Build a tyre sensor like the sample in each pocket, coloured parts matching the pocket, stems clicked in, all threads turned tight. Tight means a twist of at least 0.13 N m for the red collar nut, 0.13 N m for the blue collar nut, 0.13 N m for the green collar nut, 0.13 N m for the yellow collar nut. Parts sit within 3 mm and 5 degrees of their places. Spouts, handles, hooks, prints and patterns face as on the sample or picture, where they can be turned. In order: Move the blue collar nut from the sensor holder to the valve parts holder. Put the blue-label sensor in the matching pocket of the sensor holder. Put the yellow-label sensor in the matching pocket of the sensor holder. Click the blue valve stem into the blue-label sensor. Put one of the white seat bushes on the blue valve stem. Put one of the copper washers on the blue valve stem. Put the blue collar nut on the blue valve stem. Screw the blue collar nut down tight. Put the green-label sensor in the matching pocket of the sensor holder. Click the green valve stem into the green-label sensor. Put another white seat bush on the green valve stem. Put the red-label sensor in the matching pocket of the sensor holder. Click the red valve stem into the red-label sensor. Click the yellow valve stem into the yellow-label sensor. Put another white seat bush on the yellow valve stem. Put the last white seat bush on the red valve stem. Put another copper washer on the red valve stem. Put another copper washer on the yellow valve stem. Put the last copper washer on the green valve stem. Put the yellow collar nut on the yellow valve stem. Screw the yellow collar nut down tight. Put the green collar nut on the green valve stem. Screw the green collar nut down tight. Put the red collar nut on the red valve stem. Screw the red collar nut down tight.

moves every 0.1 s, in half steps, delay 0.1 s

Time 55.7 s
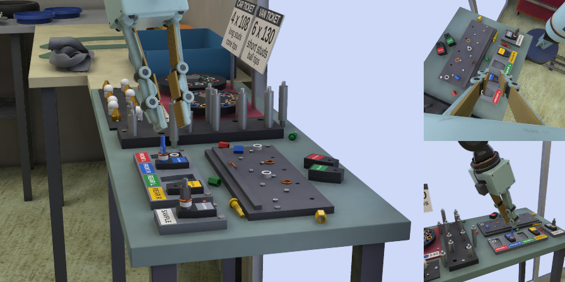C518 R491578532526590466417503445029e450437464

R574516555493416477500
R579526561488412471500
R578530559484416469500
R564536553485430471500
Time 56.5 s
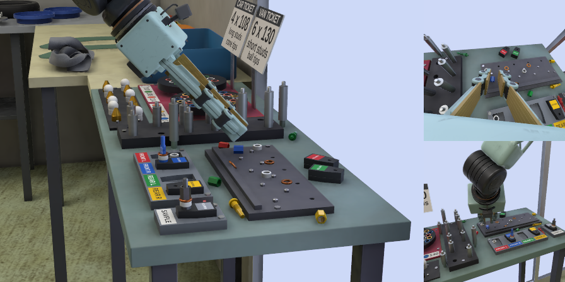C518 R516588550570571495493500400023e445445471

hold
hold
hold
hold
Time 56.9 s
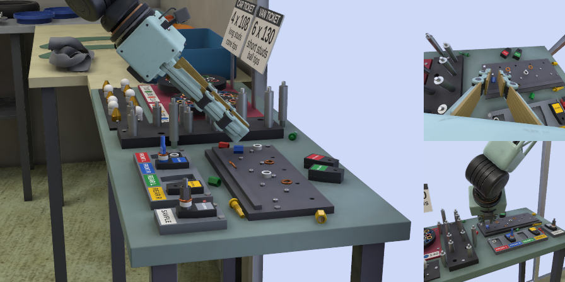C518 R516589550571571495494500400023e444446472

R502504499
R502508499
R502514499
R502518499
R502520499
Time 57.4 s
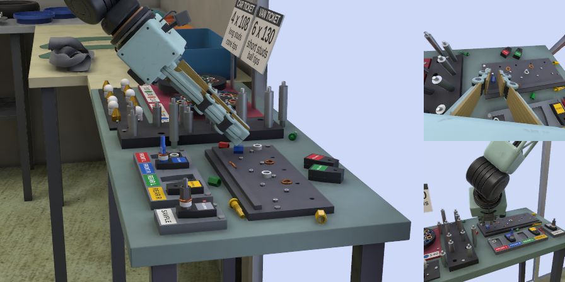C518 R516591550571571495494500400023e445447473

R500518500
R500512500
R500508500
R500504500
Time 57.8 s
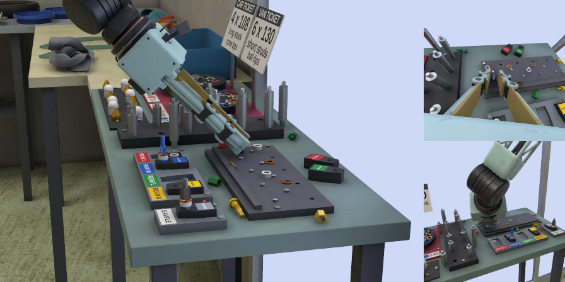C518 R516594550571571495494500400023e445449474

hold
R500500500500500500490
R500500500500500500487
hold
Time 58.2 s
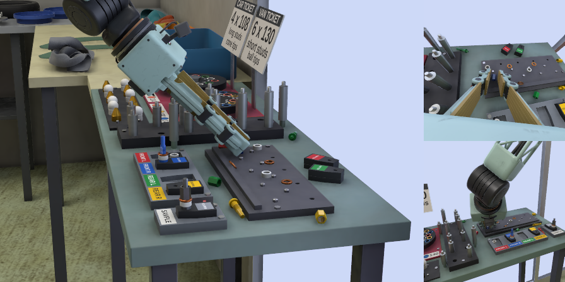C518 R516595550571571495494500400022e445449474

hold
hold
hold
R499492498498500501500
R496482498497502503500
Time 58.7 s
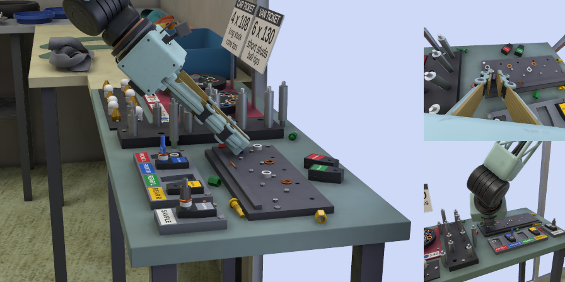C518 R516595550571571495494500400014e445449474

R490466495490508506500
R486454493479512513500
R478446487470516523500
R473446484466520534500
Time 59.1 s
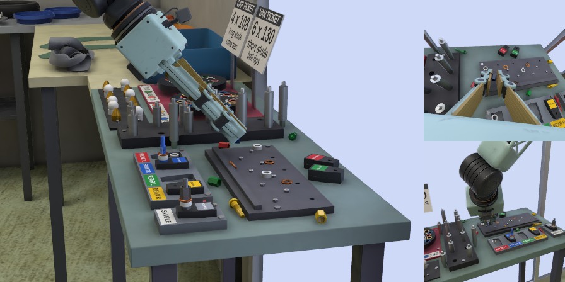C518 R514586549565575484488489401014e446448473

R470452481464520544500
R470464481466516553500
R470480478473512560500
R471494475481510567500
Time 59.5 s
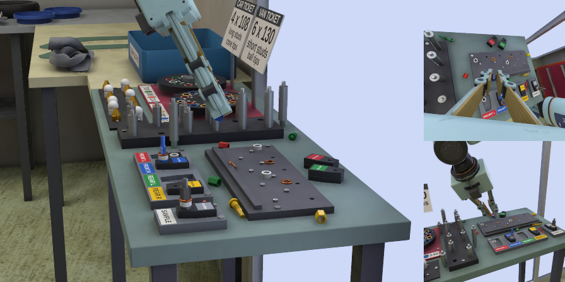C518 R508577545539584461485464408014e453453475

R472504471488508571500
R472508471497504576500
R472508471510502579500
R471508470518502579500
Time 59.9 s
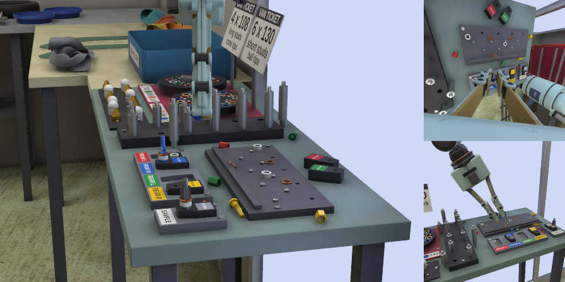C518 R500577539488588454508454411014e475460473

R469512471529500576500
R471514472535500571500
R476514476534500558500
R483516483530500543500
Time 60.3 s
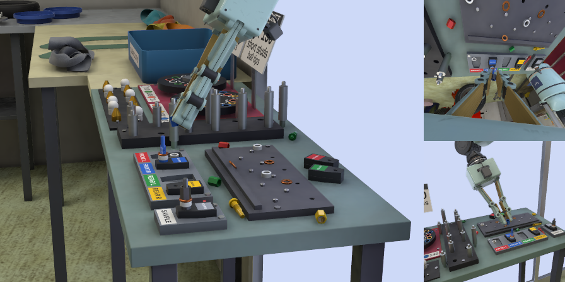C518 R494580533445578471527483405014e493458464

R489514491519500525500
R496510495509500511500
R499506498503500503500
hold
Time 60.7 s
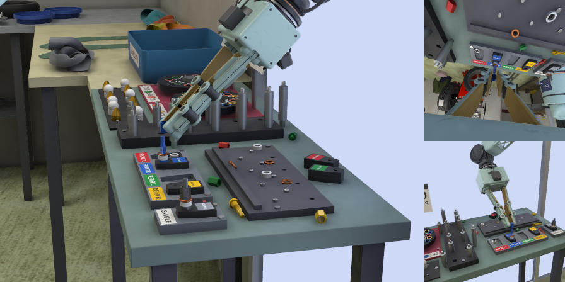C518 R491582531432571480528500404014e497459462

hold
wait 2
R499502498
hold
R497504500
